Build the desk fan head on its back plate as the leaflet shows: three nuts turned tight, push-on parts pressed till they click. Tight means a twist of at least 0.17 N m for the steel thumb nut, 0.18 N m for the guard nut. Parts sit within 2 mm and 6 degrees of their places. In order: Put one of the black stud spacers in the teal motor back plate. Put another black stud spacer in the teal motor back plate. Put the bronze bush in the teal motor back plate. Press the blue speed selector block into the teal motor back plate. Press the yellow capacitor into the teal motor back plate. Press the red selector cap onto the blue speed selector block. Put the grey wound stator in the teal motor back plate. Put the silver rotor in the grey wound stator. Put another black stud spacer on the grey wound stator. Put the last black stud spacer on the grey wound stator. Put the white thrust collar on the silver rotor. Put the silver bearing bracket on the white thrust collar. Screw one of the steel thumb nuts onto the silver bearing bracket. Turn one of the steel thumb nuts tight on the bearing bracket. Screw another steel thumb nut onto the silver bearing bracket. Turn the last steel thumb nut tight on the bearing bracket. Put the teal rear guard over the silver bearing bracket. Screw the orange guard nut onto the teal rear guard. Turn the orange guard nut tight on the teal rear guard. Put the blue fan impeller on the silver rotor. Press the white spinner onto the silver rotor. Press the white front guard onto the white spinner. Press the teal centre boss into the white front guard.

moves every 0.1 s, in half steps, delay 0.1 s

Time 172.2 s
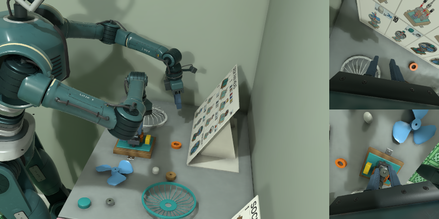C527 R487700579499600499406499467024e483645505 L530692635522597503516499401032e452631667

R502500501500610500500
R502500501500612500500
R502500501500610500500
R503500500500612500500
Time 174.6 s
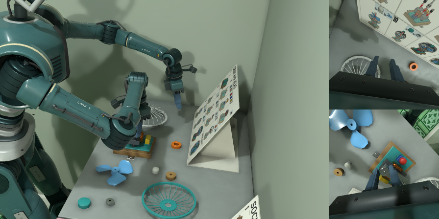C527 R487700580499600500421499561028e479652506 L530693635522597503516499401032e452631667

R500500500500388500500
R500500500500388500500e511478496
R500500500501390498500
R500500500502390501500
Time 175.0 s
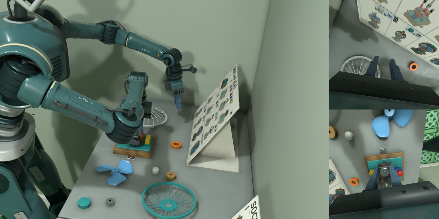C527 R487700580499600500401499485028e482646506 L530693635522597503516499401032e452631667

R500500500500406500492
R500498500500480500500
R498498499500560500500
R500498500500602500500
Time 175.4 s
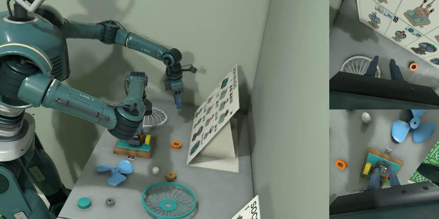C527 R487700579499600499409499458024e483644505 L530693635522597503516499401032e452631667

R500498500500612500500e486530502
R503498500500610500500
R503498500500610500500
R503498500500610500500
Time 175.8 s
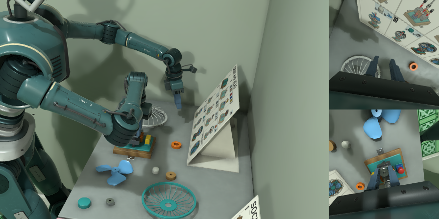C527 R487700579499600500407499536023e481649506 L530692635522597502516499401032e452631667

R503498500500596500515
R503498500500522500505
R503500500500440500500
R500502500500398500500
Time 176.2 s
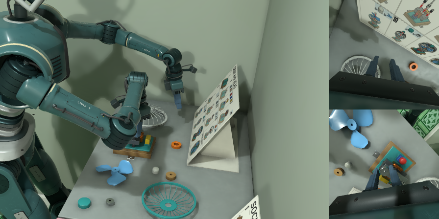C527 R487700579499600500426499568028e479653506 L530692635522597503516499401032e452631667

R498500499500390500500
R500500500500390500500e510480497
R500500500500390500500
R500500500502390501500
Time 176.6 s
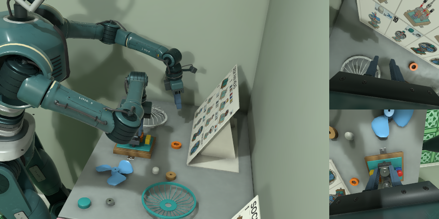C527 R487700580499600499401499485028e482646506 L530692635522597503516499401032e452631667

R500500500502398501500
R500500500501434498500
hold
R500500500500496500500
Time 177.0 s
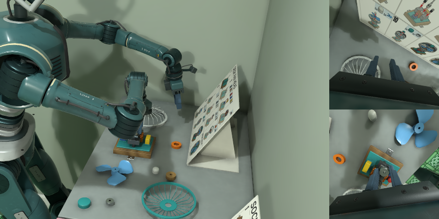C527 R487700579499600500420499440028e483643505 L530693635522597503516499401032e452631667

hold
hold
R500500500500546500490
R500500500500590500500
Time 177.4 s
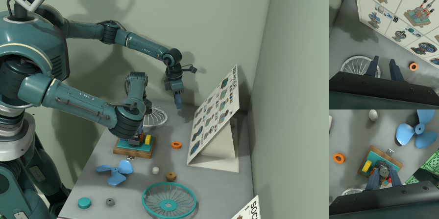C527 R487700579499600500414499449024e483644505 L530692635522597503516499401032e452631667

R500500500500610500500
R500500500500612500500
R502500501500610500500e485532503
R502500501499610502500
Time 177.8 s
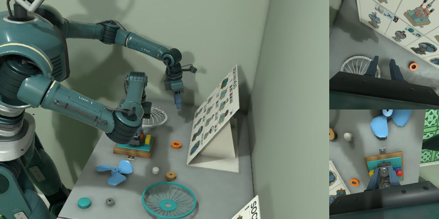C527 R487700579499600500403499526023e481649505 L530692635522597503516499401032e452631667

R503500500500612500500
R504500501500596500514
R504500501500522500506
R500500500500440500500
